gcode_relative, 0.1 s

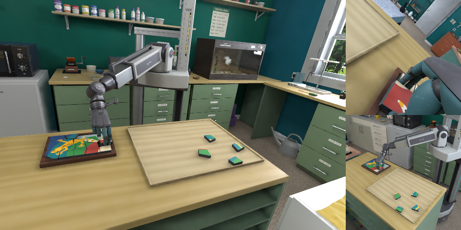R 676 -148 40, 9 5 -99, 86 49 10, 48, tips 15 14 122, 23 77 123, 6 77 123, -8 29 64, -17 31 56. Base. Camera 1405 136 490, -92 0 -38, -4 100 9

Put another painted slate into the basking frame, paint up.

G91 G1 X1.9 Y-1.5 Z0.4 A0.0 B0.0 C0.0 S33.4
